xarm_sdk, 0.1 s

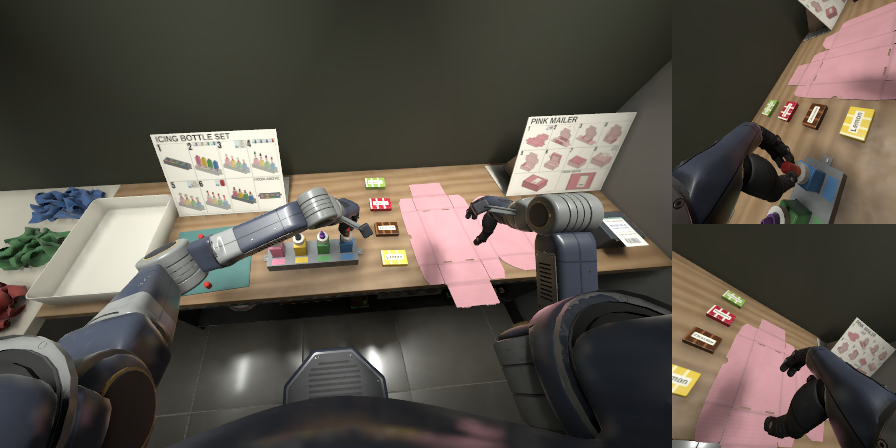R 410 -400 216, 0 0 -100, 97 -25 0, 68, tips 15 5 124, 24 88 125, 7 88 125, -10 41 66, -22 39 59. L 475 -67 151, 0 0 -100, -82 58 0, 11, tips 18 -32 124, 24 -58 126, 6 -58 125, -10 -43 56, -22 -42 51. Base. Camera 105 -7 709, 57 -4 -82, -7 -100 0
right.set_servo_cartesian([410.4, -399.8, 215.7, -179.8, 0.1, 75.3])
right.set_gripper_position(601)
right.move_thumb(14.7, 5.1, 124.5)
right.move_index(23.8, 87.9, 125.1)
right.move_middle(6.5, 88.2, 125.2)
right.move_ring(-10.3, 40.5, 65.5)
right.move_little(-21.6, 39.5, 59.2)
left.set_servo_cartesian([474.8, -67.4, 151.1, -180.0, 0.0, -125.2])
left.set_gripper_position(97)
left.move_thumb(17.5, -32.3, 124.0)
left.move_index(23.9, -58.4, 125.8)
left.move_middle(6.3, -57.9, 124.8)
left.move_ring(-10.3, -42.7, 55.8)
left.move_little(-22.0, -42.1, 50.8)
base.move(0.0, 0.0, 0.0)

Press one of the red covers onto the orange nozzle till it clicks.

right.set_servo_cartesian([410.3, -399.9, 216.1, -179.9, 0.2, 75.3])
right.set_gripper_position(600)
right.move_thumb(15.3, 4.8, 124.0)
right.move_index(23.7, 88.1, 125.1)
right.move_middle(6.5, 88.4, 125.3)
right.move_ring(-10.3, 40.6, 65.1)
right.move_little(-21.4, 39.8, 58.7)
left.set_servo_cartesian([474.4, -66.8, 155.8, -180.1, -0.1, -125.2])
left.set_gripper_position(141)
left.move_thumb(17.5, -29.8, 123.9)
left.move_index(23.9, -62.0, 125.8)
left.move_middle(6.3, -62.4, 124.8)
left.move_ring(-9.9, -42.9, 55.7)
left.move_little(-21.5, -41.7, 51.3)
base.move(0.0, 0.1, 0.0)
